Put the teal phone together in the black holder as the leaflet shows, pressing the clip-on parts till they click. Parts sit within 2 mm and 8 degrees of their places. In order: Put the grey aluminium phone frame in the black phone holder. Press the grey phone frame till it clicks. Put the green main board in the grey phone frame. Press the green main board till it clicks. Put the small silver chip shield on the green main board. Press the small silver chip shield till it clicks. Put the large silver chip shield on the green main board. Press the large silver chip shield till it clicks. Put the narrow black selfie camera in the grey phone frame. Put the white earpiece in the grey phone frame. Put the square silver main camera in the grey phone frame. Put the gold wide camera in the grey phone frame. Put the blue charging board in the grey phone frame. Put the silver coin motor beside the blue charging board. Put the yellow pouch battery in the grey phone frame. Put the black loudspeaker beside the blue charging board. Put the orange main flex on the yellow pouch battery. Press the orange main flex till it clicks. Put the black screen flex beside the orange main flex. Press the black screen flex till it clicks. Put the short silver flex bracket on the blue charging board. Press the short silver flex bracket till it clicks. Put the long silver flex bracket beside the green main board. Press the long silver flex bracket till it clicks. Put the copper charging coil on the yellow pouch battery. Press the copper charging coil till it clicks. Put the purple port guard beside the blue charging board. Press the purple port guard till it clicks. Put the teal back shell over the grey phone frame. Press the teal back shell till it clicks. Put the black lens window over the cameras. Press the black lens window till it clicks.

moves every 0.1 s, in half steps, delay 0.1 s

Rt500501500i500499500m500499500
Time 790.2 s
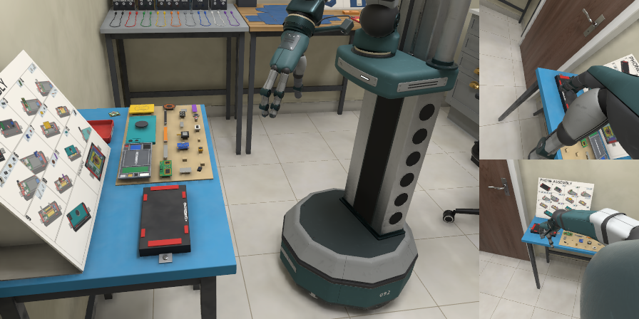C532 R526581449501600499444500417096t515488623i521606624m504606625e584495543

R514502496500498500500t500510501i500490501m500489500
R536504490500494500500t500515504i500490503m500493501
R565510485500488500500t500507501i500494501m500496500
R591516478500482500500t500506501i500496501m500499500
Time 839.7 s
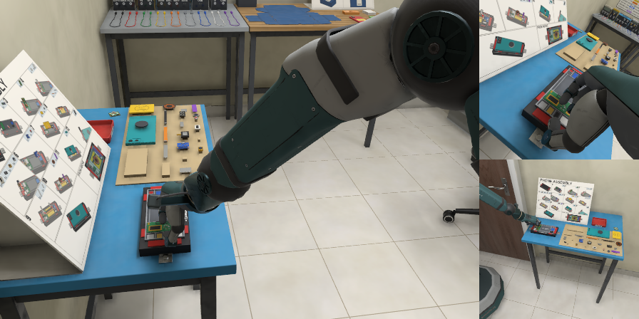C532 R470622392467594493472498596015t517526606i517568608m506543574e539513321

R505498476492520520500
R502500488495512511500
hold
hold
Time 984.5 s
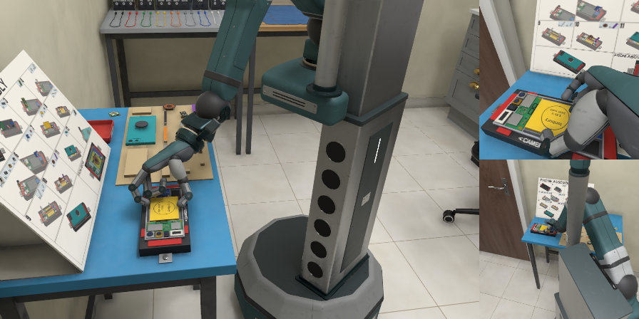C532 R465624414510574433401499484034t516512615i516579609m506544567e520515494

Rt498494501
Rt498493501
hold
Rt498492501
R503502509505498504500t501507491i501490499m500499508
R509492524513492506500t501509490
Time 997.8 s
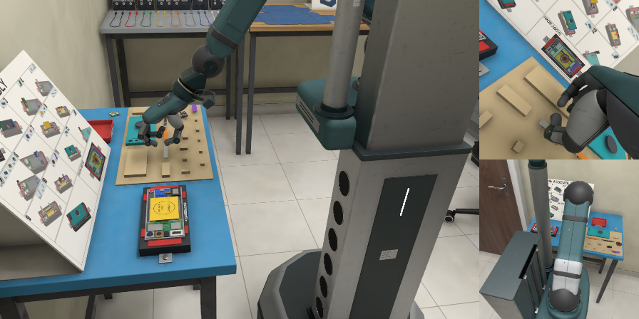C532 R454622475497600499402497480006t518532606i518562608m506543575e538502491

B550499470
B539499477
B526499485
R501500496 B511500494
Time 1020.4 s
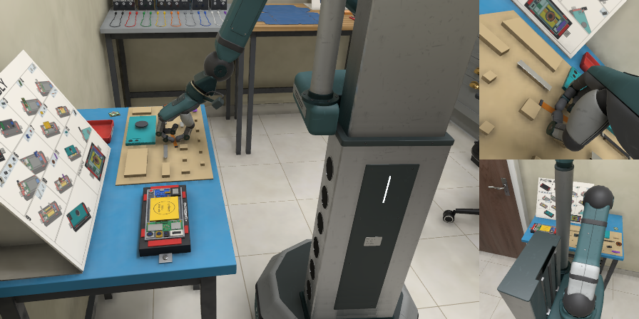C532 R460631492496600500401496485000t517537606i519553608m506544574e534504507

Rt500504500i500498500m500500501
Rm500500501
Rt500504500
Rt501500500
Rt501501499i501497498m500500498
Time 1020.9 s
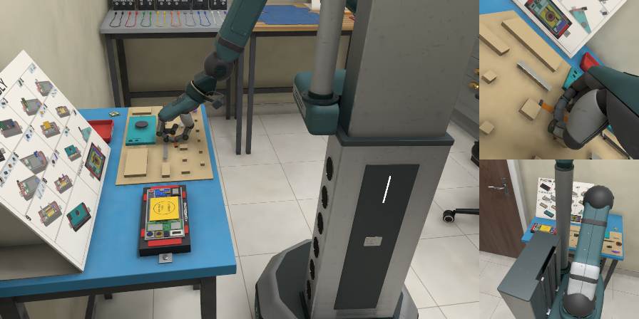C532 R460631492496600500401496485000t517540607i519552608m506544574e534504507

R500498500m500500497
R500486500t500502499m500500497
R500472500i500498499m500500497
R500466500502500492500t500495506i498506507m500500499
R497468501503500482500t499479515i496524516m500500502
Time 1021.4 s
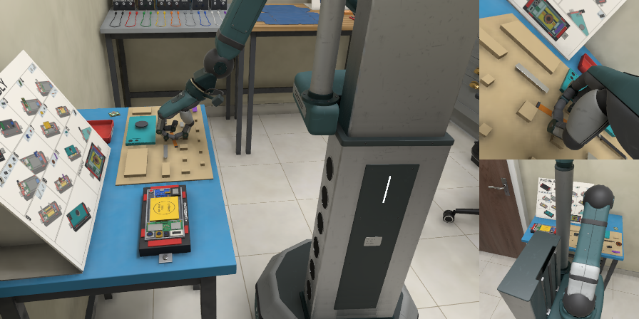C532 R459628492496600500401496485000t518540606i520551608m507544571e536503507

R494460500504500472500t499468516i496537516m500499503
R498452499505500464500t499471511i498531509m500500502
R510452503507500456500t499482504i499517502m500500502
R521458507509500452500t498491501
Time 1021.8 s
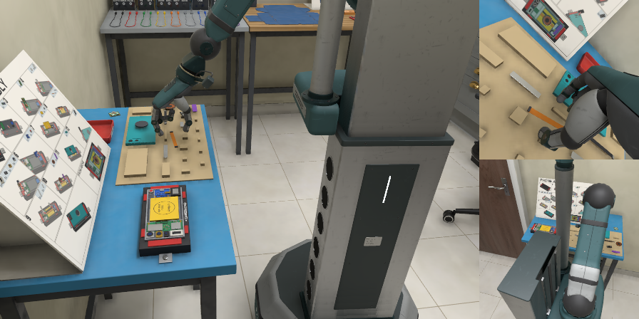C532 R460620492515599502402515485038t517511623i515586626m507543573e539500508

R527468508507502452500i500502500
R527476506508502454500
R524484505506500462500
R517490505505500470500
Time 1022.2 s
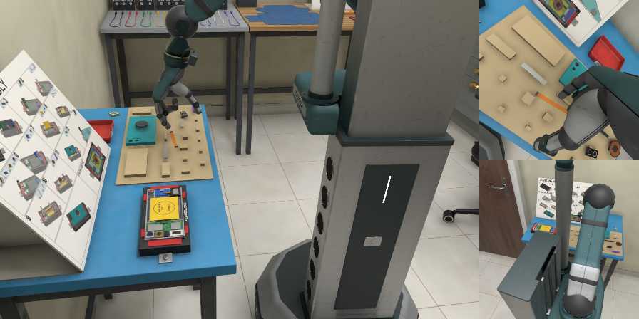C532 R466612493547588507413547487050t515502624i515591626m507543574e537501508

R509494505503500482500
hold
hold
hold
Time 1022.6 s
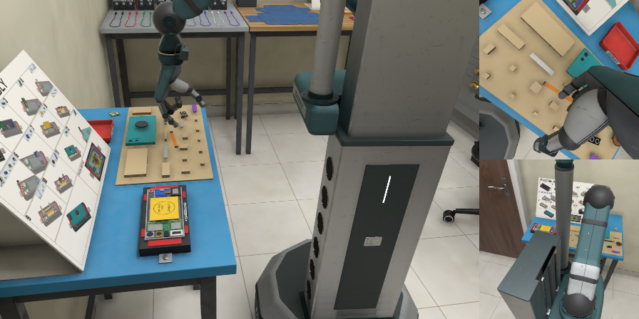C532 R469611494559580509420559488050t515502624i515591626m507543574e535504507

B496500502
B488500505
B481500508
B483500507
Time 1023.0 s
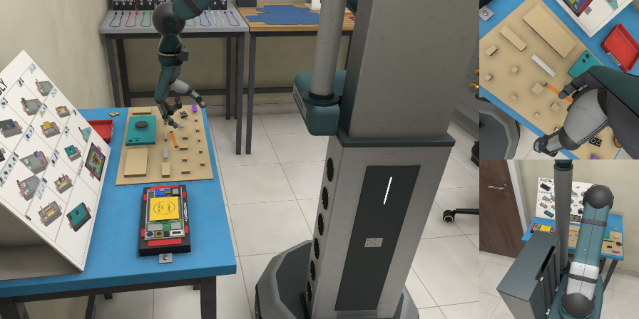C532 R469611492559580509421559488050t515502624i515591626m507543574e535504505

hold
hold
hold
hold
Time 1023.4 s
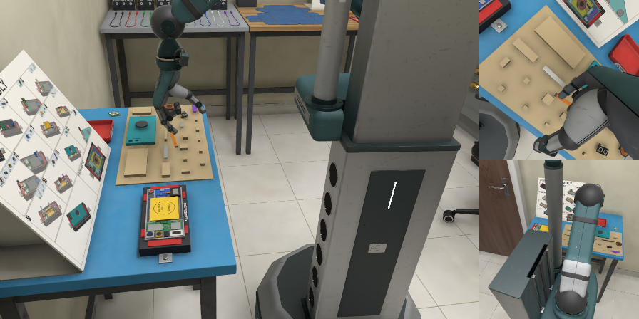C532 R469611485559580510421559487050t515502624i515591626m507543574e535504500

hold
hold
R499500502500490500500
R499500504500478500500
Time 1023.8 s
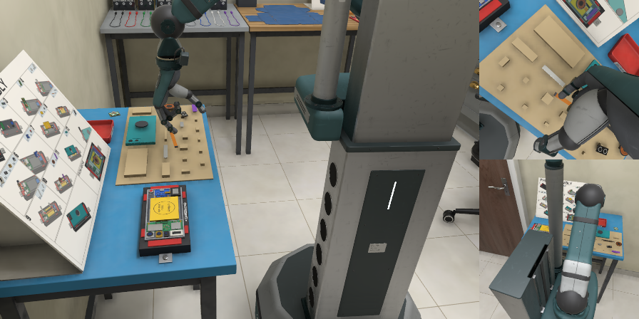C532 R469611485559580510421559487050t515502624i515591626m507543574e535504500

R498500506500464500500
R498500508500454500500
R498500508500448500500
R495500509501444498500
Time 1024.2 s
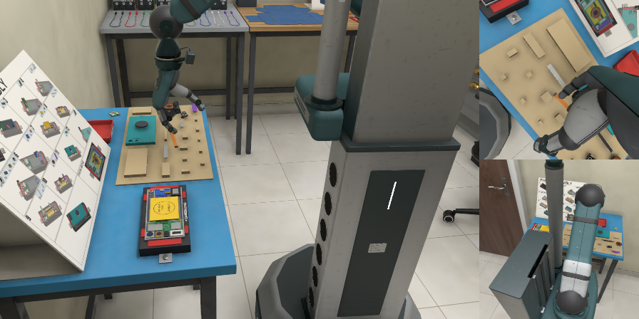C532 R469611487554580524426559468050t515502624i515591626m507543574e534505500

R493498508501440498500
R494498506500440500500
R494500506500442500500
R492500506500442500500
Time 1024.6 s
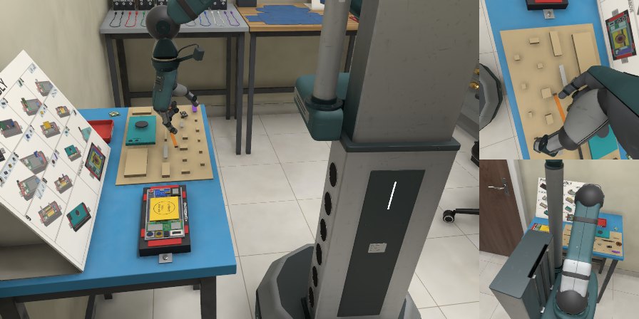C532 R467611490540580545446560441050t515502624i515591626m507543574e533505499

R490500505501440498500
R491500503501440498500
R491500501500440500500
R491500501500442500500
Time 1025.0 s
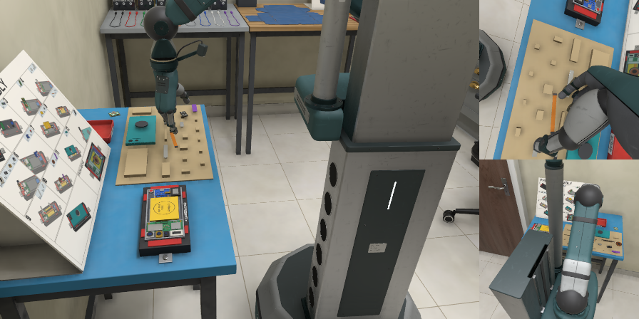C532 R464611491518580558477560424050t515502624i515591626m507543574e533506498

R491498501500442500500
R489500501500444500500
R492500500500454500500
R494500498500466500500
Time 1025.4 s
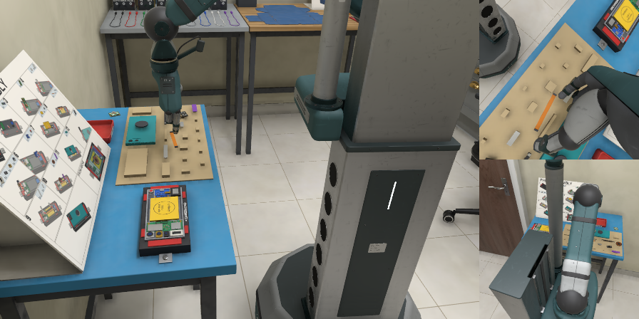C532 R461611492492580560511560421050t515502624i515591626m507543574e533506498

R498500499500480500500
hold
hold
R501514498500500500500
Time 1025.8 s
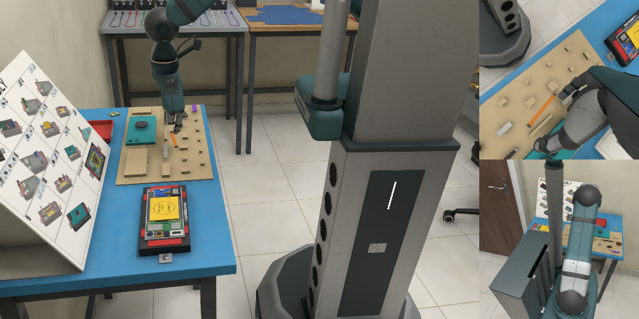C532 R460611491482580557524560424050t515502624i515591626m507543574e533506497

R501532496500498500500
R501542496
R499540496500498500500
R501528496500498500500
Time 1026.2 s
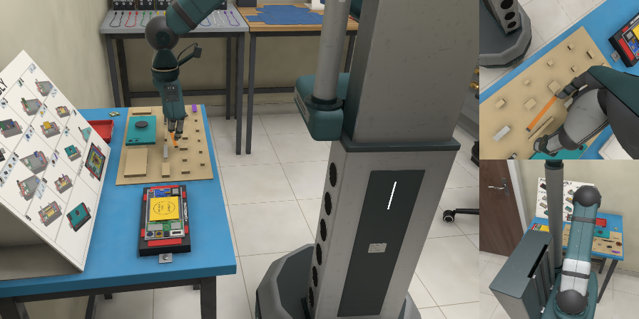C532 R460616491482580557525560424050t515502624i515591626m507543574e531508497

R501514498
R501506503
R500502506
R497500510500502500500
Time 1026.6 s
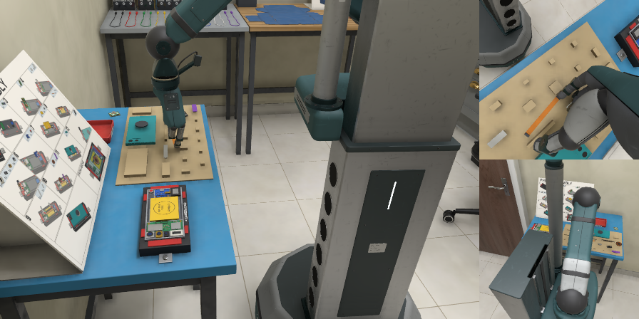C532 R460620490481580557525560424050t515502624i515591626m507543574e529510496

R496500511
R496500513500502500500
R496500513500504500500
R496500513
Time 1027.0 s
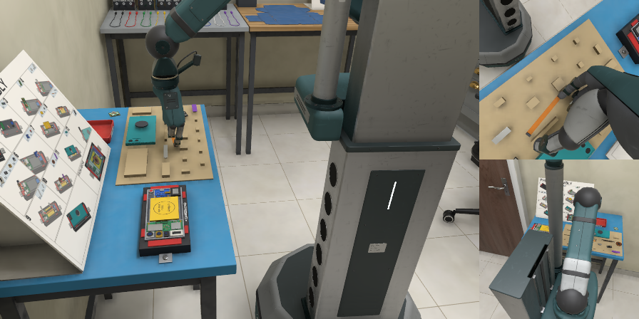C532 R459621493482580557525560424050t515502624i515591626m507543574e529510497

R498500514500502500500
R498498512500502500500
R498498508
hold
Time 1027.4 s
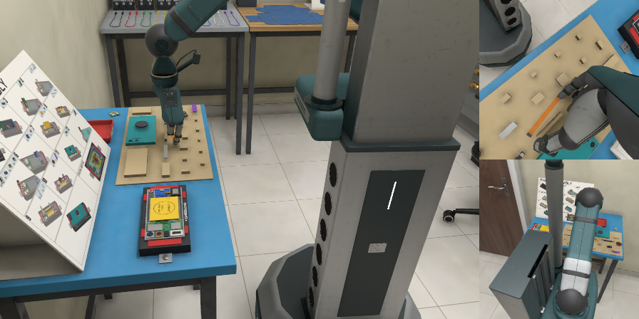C532 R459620495483580558523560423050t515502624i515591626m507543574e529511498

hold
R501496498
R501490496
R501478496
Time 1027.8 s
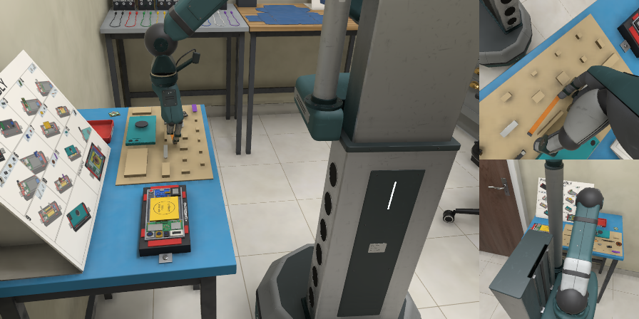C532 R458620496484580558523560423050t515502624i515591626m507543574e529511499

R503472497
R503480499
R500492500
hold
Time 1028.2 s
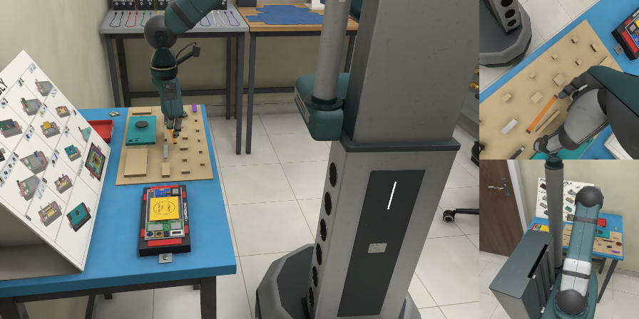C532 R459616495483580558523560423050t515502624i515591626m507543574e531508499

R500500500
Rt501502499i500497498
R501500498499508504500t501509493i500489485
R501500498498520508500t501513484i501488482
